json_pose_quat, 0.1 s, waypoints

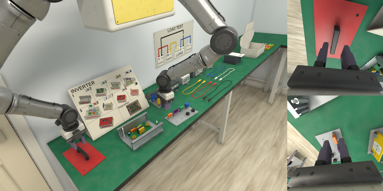R 24 -189 98, 0 0 -100, 97 -26 0, 22. L 164 285 81, -1 0 -100, 7 -100 0, 34. Base. Camera -550 444 694, 66 -55 -52, -68 -72 -10
{"right": {"position": [0.024, -0.189, 0.098], "rotation": [0.001, -0.793, -0.609, -0.001], "gripper": 0.022}, "left": {"position": [0.164, 0.285, 0.081], "rotation": [0.000, 0.999, 0.034, -0.004], "gripper": 0.034}, "base": [0.000, 0.000, 0.000]}

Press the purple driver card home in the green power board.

{"right": {"position": [0.009, -0.260, 0.094], "rotation": [0.001, -0.761, -0.649, -0.001]}, "left": {"position": [0.164, 0.285, 0.082], "rotation": [0.000, 1.000, 0.029, -0.004]}}
